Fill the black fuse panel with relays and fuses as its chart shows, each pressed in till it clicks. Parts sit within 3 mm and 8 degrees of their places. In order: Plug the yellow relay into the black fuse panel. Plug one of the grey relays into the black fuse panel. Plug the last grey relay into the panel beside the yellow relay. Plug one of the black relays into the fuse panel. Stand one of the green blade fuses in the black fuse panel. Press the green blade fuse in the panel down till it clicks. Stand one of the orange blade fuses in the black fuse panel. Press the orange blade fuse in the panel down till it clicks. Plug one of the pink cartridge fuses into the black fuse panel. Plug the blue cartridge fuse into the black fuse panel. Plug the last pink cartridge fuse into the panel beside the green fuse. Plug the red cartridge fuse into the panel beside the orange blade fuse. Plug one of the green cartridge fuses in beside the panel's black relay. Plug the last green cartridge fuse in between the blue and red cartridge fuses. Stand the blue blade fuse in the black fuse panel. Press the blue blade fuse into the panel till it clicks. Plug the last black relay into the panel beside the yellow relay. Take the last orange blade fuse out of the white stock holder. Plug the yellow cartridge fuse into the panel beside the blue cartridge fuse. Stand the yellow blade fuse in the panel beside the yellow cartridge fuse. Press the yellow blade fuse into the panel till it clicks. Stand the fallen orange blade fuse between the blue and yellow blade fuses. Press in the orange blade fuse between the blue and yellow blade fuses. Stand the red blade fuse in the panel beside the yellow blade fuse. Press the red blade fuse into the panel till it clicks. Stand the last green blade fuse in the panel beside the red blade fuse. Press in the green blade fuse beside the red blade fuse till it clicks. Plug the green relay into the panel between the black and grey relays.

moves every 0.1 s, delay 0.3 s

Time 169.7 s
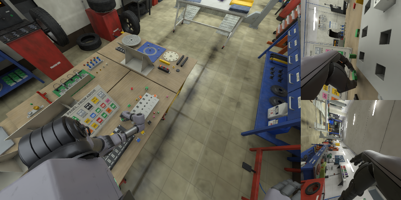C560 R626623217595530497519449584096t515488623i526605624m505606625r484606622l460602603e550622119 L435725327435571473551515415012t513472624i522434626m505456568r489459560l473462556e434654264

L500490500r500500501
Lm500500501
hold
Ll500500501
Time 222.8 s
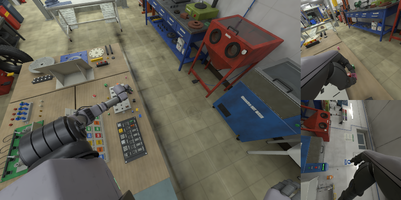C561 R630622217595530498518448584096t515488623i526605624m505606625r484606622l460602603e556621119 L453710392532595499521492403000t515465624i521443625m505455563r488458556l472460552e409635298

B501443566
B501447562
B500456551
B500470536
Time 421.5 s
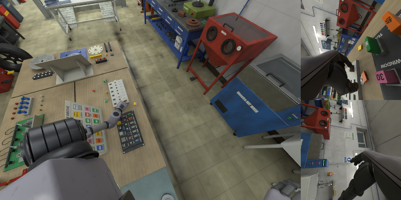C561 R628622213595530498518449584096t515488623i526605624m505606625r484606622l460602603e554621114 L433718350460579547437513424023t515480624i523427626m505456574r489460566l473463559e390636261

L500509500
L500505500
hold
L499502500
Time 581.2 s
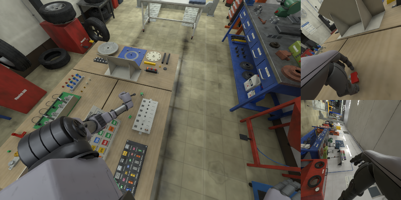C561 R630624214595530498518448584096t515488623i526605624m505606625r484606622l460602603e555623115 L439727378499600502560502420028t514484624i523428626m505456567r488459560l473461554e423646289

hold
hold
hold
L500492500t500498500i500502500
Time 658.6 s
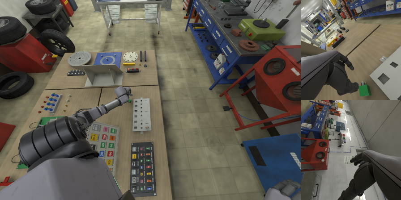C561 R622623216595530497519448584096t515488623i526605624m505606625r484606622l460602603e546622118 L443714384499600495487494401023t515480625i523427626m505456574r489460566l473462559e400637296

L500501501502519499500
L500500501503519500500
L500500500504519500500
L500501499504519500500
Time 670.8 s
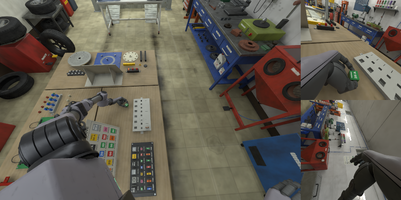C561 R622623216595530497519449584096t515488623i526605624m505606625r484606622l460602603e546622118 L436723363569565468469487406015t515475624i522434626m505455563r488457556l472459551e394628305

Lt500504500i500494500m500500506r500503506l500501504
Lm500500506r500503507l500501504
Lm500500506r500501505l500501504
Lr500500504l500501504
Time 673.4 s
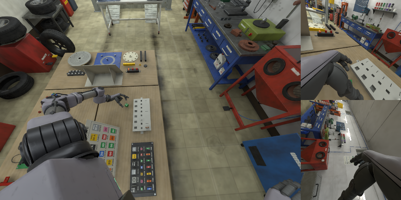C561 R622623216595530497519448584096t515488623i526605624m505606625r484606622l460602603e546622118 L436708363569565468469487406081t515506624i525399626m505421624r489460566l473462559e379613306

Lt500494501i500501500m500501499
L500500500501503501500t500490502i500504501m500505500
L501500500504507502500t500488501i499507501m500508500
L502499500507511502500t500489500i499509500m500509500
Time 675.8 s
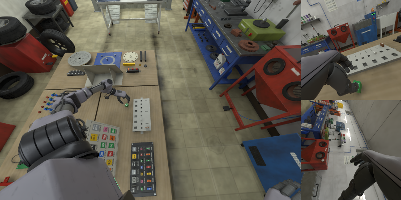C561 R622623216595530497519448583096t515488623i526605624m505606625r484606622l460602603e546622118 L437708361516595473402512485039t515480624i523426625m505426625r489460567l473462560e389616313

L501501500508517503500
L501501499508517503500
L501501500509517502500
L500501500509516502500
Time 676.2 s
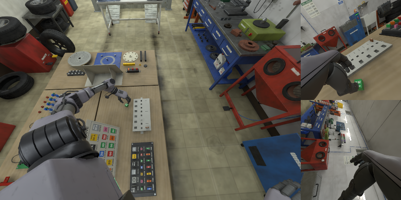C561 R622623216595530497519448584096t515488623i526605624m505606625r484606622l460602603e546622118 L438709362507598483401509511039t515480624i523426625m505426625r489460567l473462560e390618313

L500501500508516502500
L500501499506513502500
L501501500504509501500
L500501500502505501500
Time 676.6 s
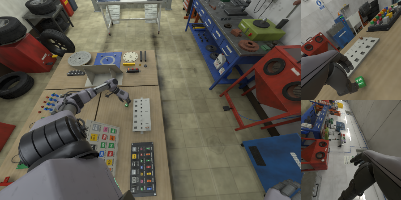C561 R622623216595530497519448584096t515488623i526605624m505606625r484606622l460602603e546622118 L438709362501600495406503535039t515480624i523426625m505426625r489460567l473462560e391619313

hold
hold
hold
hold
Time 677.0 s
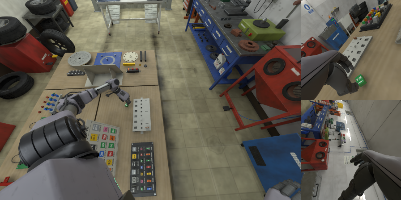C561 R622623216595530497519448584096t515488623i526605624m505606625r484606622l460602603e546622118 L438710362499600500411500546039t515480624i523426625m505426625r489460567l473462560e392620313

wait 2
L499509500500499499500
L499519499500498499500
L499524498
L500523499501499500500
L500518500
L500513500
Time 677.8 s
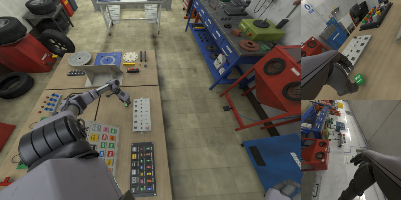C561 R622623216595530497519449584096t515488623i526605624m505606625r484606622l460602603e546622118 L437713362500600500410500545039t515480624i523426625m505426625r489460567l473462560e395623312

L500508500
L500505500
L500503500
hold
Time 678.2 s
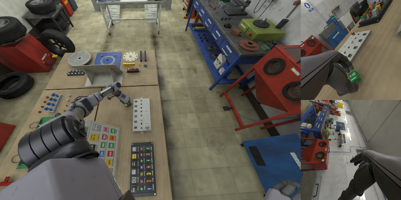C561 R622623216595530497519449584096t515488623i526605624m505606625r484606622l460602603e546622118 L437721362501600500410500544039t515480624i523426625m505426625r489460567l473462560e401628311

hold
Lt500499500i500501500m500501500
Lt500496500i500504500m500504500
hold
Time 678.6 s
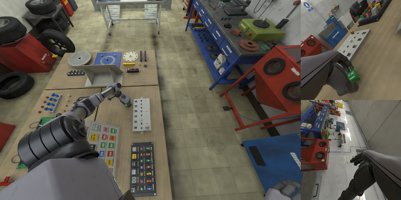C561 R622623216595530497519448584096t515488623i526605624m505606625r484606622l460602603e546622118 L438723362500600500410500544039t515480624i523426625m505426625r489460567l473462560e403629311

Lt500496500i500504500m500504500
Lt500497500i500504500m500504500
Lt500497500i500504500m500504500
Lt500497500i500504500m500504500
Lt500497500i500504500m500504500
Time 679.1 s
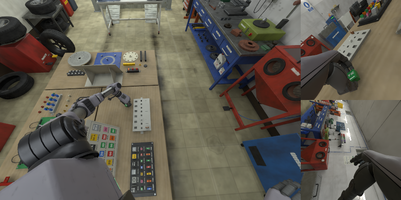C561 R622623216595530497519448584096t515488623i526605624m505606625r484606622l460602603e546622118 L438723362500600500410500544031t515476624i523430625m505430625r489460567l473462560e403629311

Li500501500m500501500r500500499
Lt501485496i500506498m500506497r500500497l500500498
Lt502475492i499511497m500510496
Lt503473490i499512496m500512495r500500497l500500497
Lt503473491i499514496m500513495r500500497
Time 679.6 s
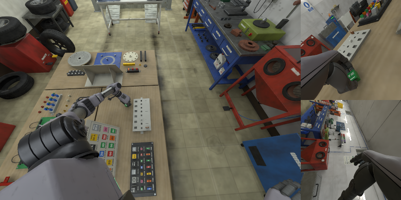C561 R622623216595530497519449584096t515488623i526605624m505606625r484606622l460602603e546622118 L438723362500600500410500544026t515475624i522434625m505434625r489460567l473462560e402629311

L500498500m500514495r500500497l500500498
L500495500r500500497l500500498
L499488501r500500497l500500498
L499480501
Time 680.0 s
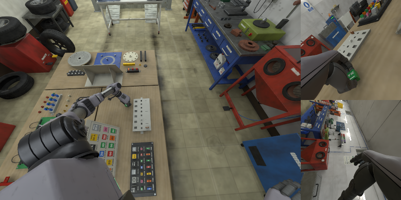C561 R622623216595530497519448584096t515488623i526605624m505606625r484606622l460602603e546622118 L437723362500600500410500544022t515472624i522434625m505434625r489460562l473462557e403629311

L499469501r500499498l500499498
L500462500
L500457500
L500455500r500499498l500499498
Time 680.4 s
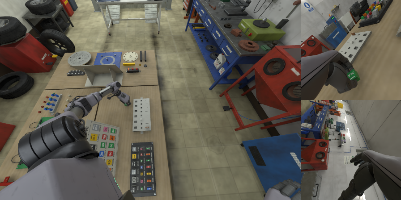C561 R622623216595530497519448584096t515488623i526605624m505606625r484606622l460602603e546622118 L437718362500600501410500544022t515472624i522435625m505435625r489460559l473462554e398626311

L500461500
L501468499
L501482499
hold
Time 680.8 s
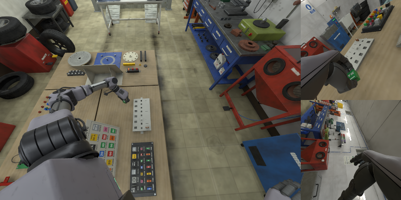C561 R622623216595530497519448584096t515488623i526605624m505606625r484606622l460602603e546622118 L437703362500600501410499544022t515472624i522435625m505435625r488459557l473461553e385609316

hold
hold
B500499500
B499495503
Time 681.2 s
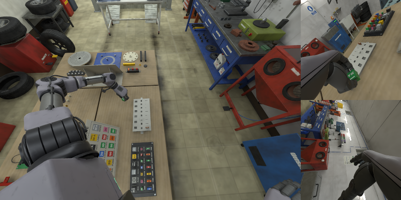C561 R622623216595530497519448583096t515488623i526605624m505606625r484606622l460602603e546622118 L438692362500600501410500544022t515472624i522435625m505435625r488458556l472460551e382596320

L500500500 B498488509
B497479516
B495470523
B494461529
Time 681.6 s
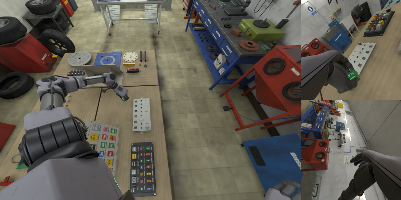C561 R622623216595530497519448583096t515488623i526605624m505606625r484606622l460602603e547622118 L438692362500600501410500544022t515472624i522435625m505435625r488458556l472460551e382596320

B494454534
B493449538
B492443543
B492438546
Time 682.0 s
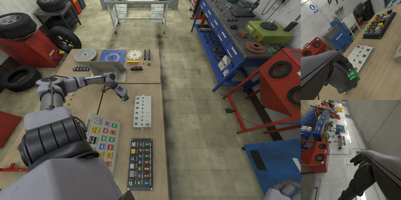C560 R627621218595530499517448584096t515488623i526605624m505606625r484606622l460602603e554620118 L439689359500600500409500541022t515472624i522435625m505435625r488458556l472460551e385594316

B492432551
B492431552
B491428554
B491429553
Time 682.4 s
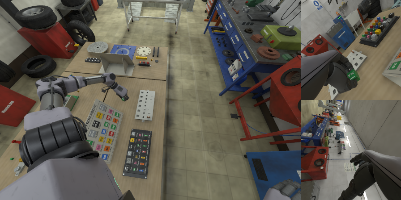C561 R625623215595530499517448584096t515488623i526605624m505606625r484606622l460602603e553621114 L436691355500600501409500541022t515472624i522435625m505435625r488458556l472460551e383595312

B491427554
B492430552
B492432551
B492437547
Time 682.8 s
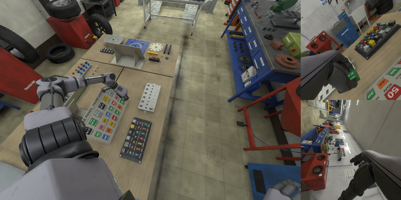C561 R630624213595530499517448584096t515488623i526605624m505606625r484606622l460602603e557623113 L442692354500600501409500541022t515472624i522435625m505435625r488458556l472460551e388596311

B492442543
B493447540
B494454535
B495462528
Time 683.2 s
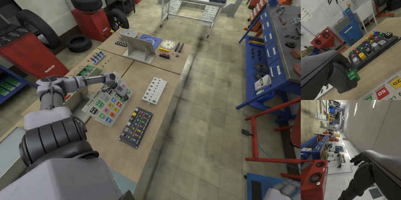C561 R626623216595530497519449584096t515488623i526605624m505606625r484606622l460602603e553623117 L440692361501600500410500543022t515472624i522435625m505435625r488458556l472460551e385596316

B495470523
B496479516
L499499501 B498488510
hold
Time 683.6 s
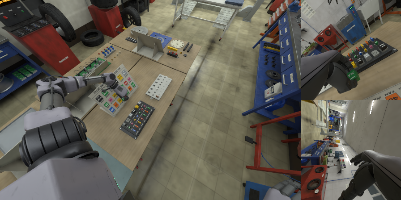C561 R628622216595530498518449584096t515488623i526605624m505606625r484606622l460602603e554621117 L441691359501600501409500542022t515472624i522435625m505435625r488458556l472460551e386595316

hold
hold
hold
hold
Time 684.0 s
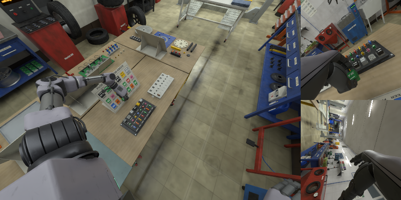C561 R625625211595530497519449584096t515488623i526605624m505606625r484606622l460602603e549624113 L440693356500600501410500543022t515472624i522435625m505435625r488458556l472460551e384597315

L504503489500502500500
L508507476499504501500
L512511462499506501500
L513513454499507501500
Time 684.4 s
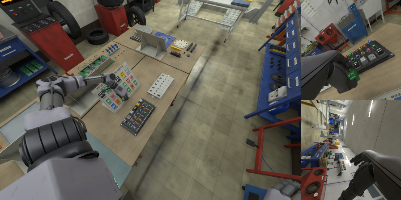C562 R623624211595530496520449583096t515488623i526605624m505606625r484606622l460602603e547623114 L439693358500600500410500544022t515472624i522435625m505435625r488458556l472460551e384597317

L514513449499507500500
L514514450500507499500
L512518459501506498500
L510522471501504498500
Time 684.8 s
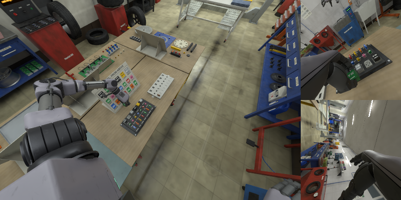C561 R625625211595530497519448584096t515488623i526605624m505606625r484606622l460602603e549624113 L444697342499600499414499550022t515472624i522435625m505435625r488458556l472460551e382598312

L506522484
L502519495
L500514501
L500511501
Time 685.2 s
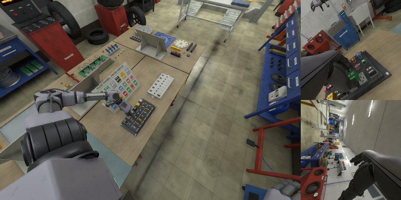C561 R625625211595530497519449584096t515488623i526605624m505606625r484606622l460602603e549624113 L449705325501600500418500557022t515472624i522435625m505435625r488458556l472460551e379609301

L500506500
hold
hold
hold
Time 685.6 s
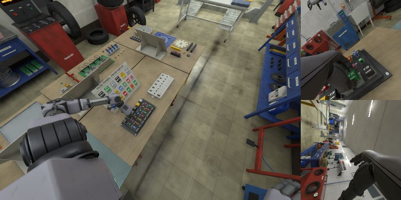C561 R625625211595530497519448584096t515488623i526605624m505606625r484606622l460602603e549624113 L449712324501600500418501558022t515472624i522435625m505435625r488458556l472460551e381618295

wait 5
L500500501
hold
hold
hold
L500501501
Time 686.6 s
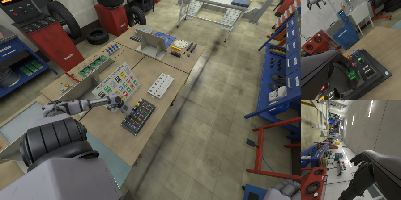C561 R625625211595530497519449584096t515488623i526605624m505606625r484606622l460602603e549624113 L449712324501600500418501558022t515472624i522435625m505435625r488458556l472460551e382619295

L500502501500499500500
L500503501
L499504500
L499505500
L500505500
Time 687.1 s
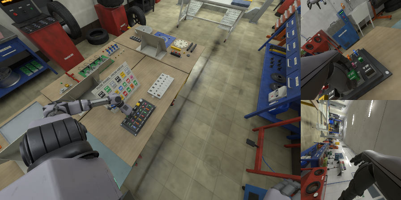C561 R625625211595530497519448584096t515488623i526605624m505606625r484606622l460602603e549624113 L449713324501600500418501557022t515472624i522435625m505435625r488458556l472460551e382620295

L500504500
L499503500
L499503500
hold
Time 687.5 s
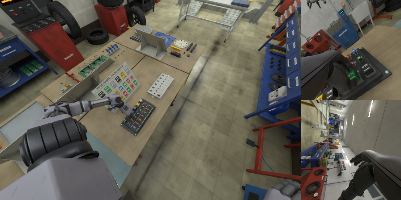C561 R625625211595530497519449584096t515488623i526605624m505606625r484606622l460602603e549624113 L449714324501600500418501557022t515472624i522435625m505435625r488458556l472460551e383621293

hold
hold
L499503500
L498504500
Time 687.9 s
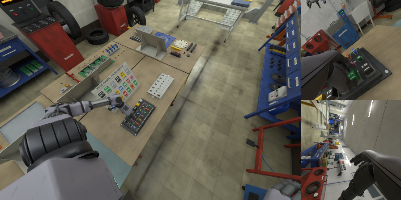C561 R625625211595530497519448584096t515488623i526605624m505606625r484606622l460602603e549624113 L449715324501600500418501557022t515472624i522435625m505435625r488458556l472460551e383622293

L498506499
L498507499
L498508499500501501500
L497508498t504474490m500514494r500499500l500499500
L497508498
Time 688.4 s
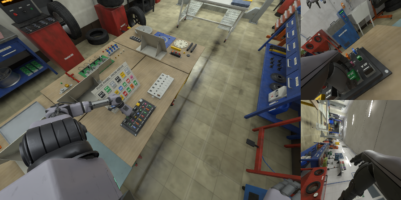C562 R623625211595530496520448583096t515488623i526605624m505606625r484606622l460602603e547624113 L449715325501600500418501558022t515472624i522435625m505435625r488458556l472460551e382622295

hold
hold
L497506498
hold
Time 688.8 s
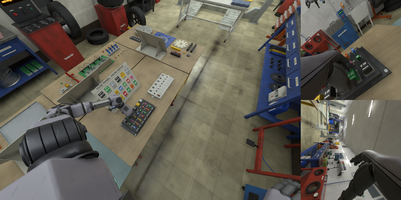C562 R624625211595530496520448583096t515488623i526605624m505606625r484606622l460602603e547624113 L449716325501600500419501558022t515472624i522434625m505435625r488457556l472460551e383624294

hold
L498504499t503480494i499511497m500510496
L498503499t501493499i500504499m500504499
L499502500t500501500i500499500m500500501
L499501500m500499500
L500500500i500499500
L500497500t500501500m500499499
